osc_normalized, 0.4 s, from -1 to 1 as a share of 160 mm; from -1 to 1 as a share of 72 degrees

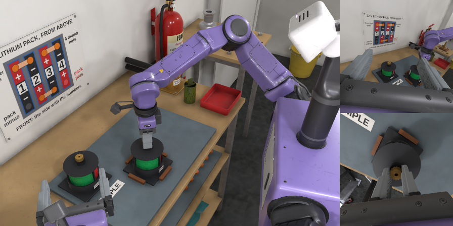R 496 -63 136, 1 0 -100, 43 -90 0, 24. L 507 304 365, 52 -85 -7, -85 -52 0, 94. Base. Camera 234 631 849, 20 -75 -63, -97 -26 0

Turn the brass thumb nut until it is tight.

[0.000, 0.000, 0.000, 0.006, 0.001, -0.629, 1.00, 0.000, 0.000, 0.000, 0.000, 0.000, 0.000, -1.00, 0.000, 0.000, 0.000]
